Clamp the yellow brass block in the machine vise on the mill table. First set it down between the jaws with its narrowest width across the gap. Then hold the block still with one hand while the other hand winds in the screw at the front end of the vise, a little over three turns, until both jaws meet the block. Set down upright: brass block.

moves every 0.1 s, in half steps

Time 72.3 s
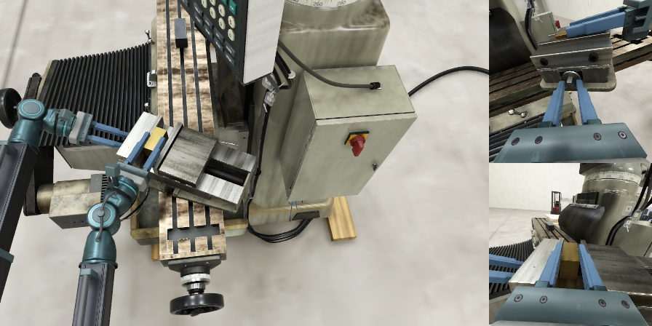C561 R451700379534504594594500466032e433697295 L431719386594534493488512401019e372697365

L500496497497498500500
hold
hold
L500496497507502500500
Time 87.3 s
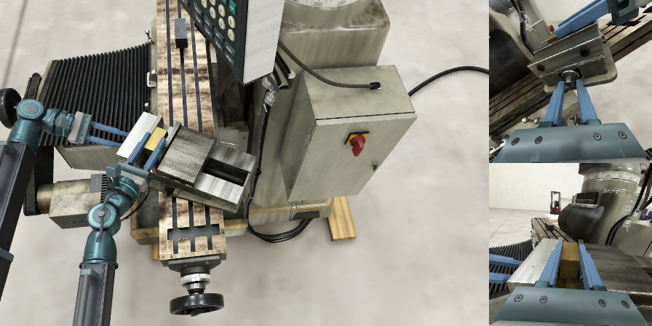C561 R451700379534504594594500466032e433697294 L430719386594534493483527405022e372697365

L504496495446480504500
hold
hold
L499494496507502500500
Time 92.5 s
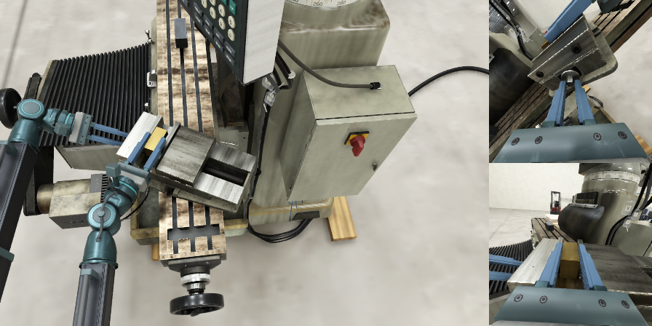C561 R451700379534504594594500466032e433697294 L430719387594533493473561426016e372697365

L502492493596536492500
L501494492589534493500
L501494492556524496500
hold
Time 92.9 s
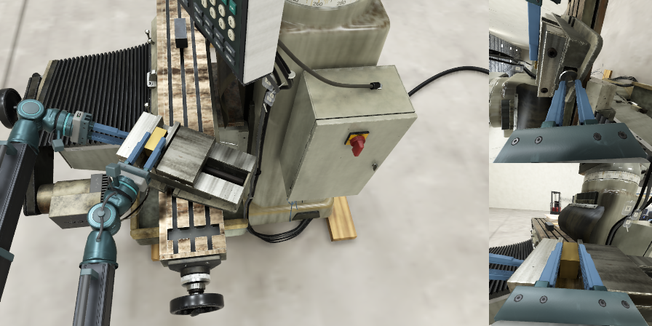C561 R451700379534504594594500466032e433697294 L430718387594533494467589469018e372697365

hold
hold
L500492497500500500500
hold
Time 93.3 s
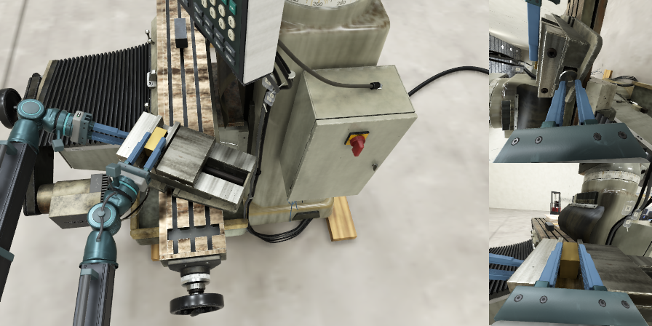C561 R451700379534504594594499466032e433697294 L430718387594533494467589469017e372697365

hold
hold
L501492494503500500510
L501492494503500500505
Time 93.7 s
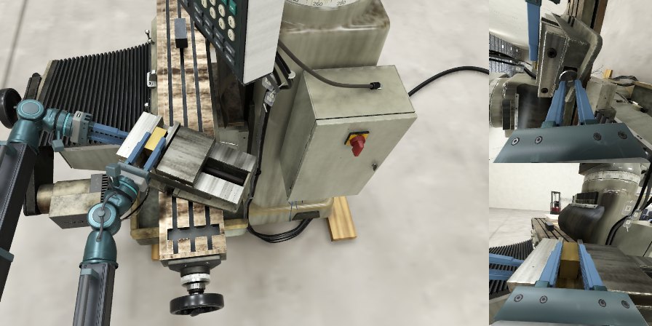C561 R451700379534504594594500466032e433697294 L430718387594533495467589469017e372697365

hold
L501492494500502500500
L498496494487498502500
L495498494453486507500
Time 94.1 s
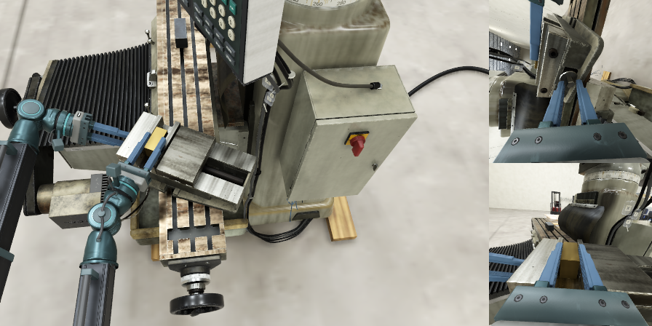C561 R451700379534504594594500466032e433697294 L430719387594533493467586461022e372697365

L495498494423474509500
L495496494410468509500
L498494494407466508500
R500492497 L501496494407466508500
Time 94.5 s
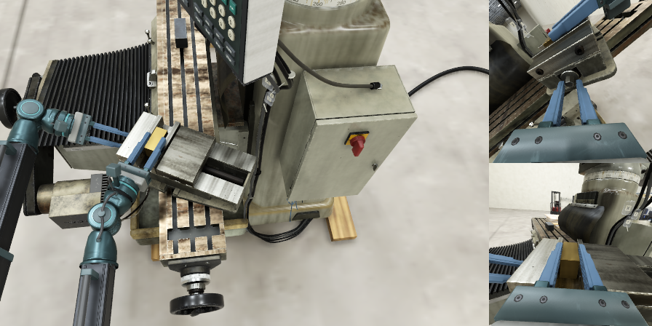C561 R451700379534504594594500466032e433697294 L430719386594534493479538410022e372697365

L504496495423470506477
L504494495461484504500
L502492496488496501500
hold
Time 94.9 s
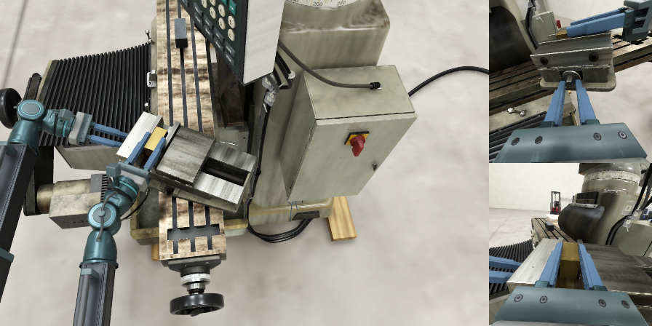C561 R451700379534504594594500466032e433697294 L430719386594534493489511401018e372697364

hold
L501494494
L501494494514504499500
L501494494551518495500
